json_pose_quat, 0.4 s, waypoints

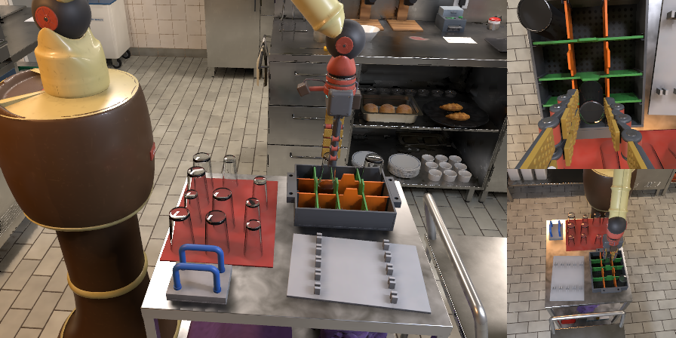R 671 -159 151, 0 0 -100, -11 -99 0, 32. Base. Camera 461 -1072 699, 2 84 -54, 100 -2 0
{"arm": {"position": [0.671, -0.159, 0.151], "rotation": [0.001, -0.999, 0.053, 0.000], "gripper": 0.032}, "base": [0.000, 0.000, 0.000]}

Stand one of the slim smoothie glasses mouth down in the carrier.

{"arm": {"position": [0.671, -0.159, 0.113], "rotation": [0.000, -0.999, 0.053, -0.001], "gripper": 0.024}}
